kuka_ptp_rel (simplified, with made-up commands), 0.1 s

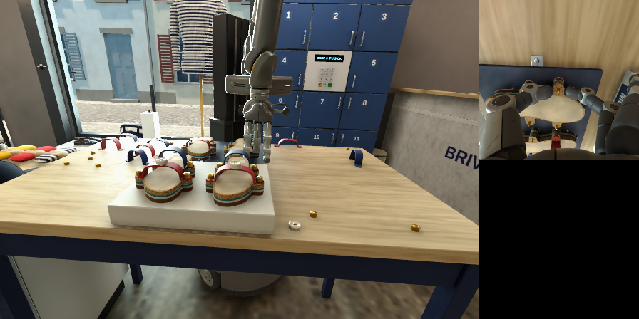R joints 37 32 -12 139 31 13 -35, 288 -255 41, 0 -1 -100, 65 -76 1, 21, tips 0 -24 158, 30 124 158, 0 21 161, -30 124 157. Torso joints 853. Base. Camera 757 -825 284, -65 67 -36, 71 70 3

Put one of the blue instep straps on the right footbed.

PTP_REL {A1 -1.45, A2 -1.19, A3 -1.45, A4 0.23, A5 -1.21, A6 1.38, A7 0.44}
GRIP(25.0)
SET_thumb({thumb_x 0.0, thumb_y -1.1, thumb_z -0.1})
SET_middle({middle_x 0.0, middle_y 0.9, middle_z -0.5})
